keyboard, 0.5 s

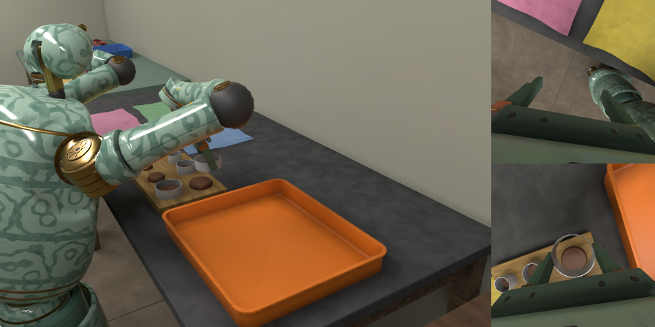R -123 511 1150, 30 95 12, 37 0 -93, 71. L -683 473 1488, 0 100 0, 64 0 -77, 110. Base. Camera 606, -2 41 91, 100 4 0

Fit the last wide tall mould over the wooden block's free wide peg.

R> a22 f21 s1 x2
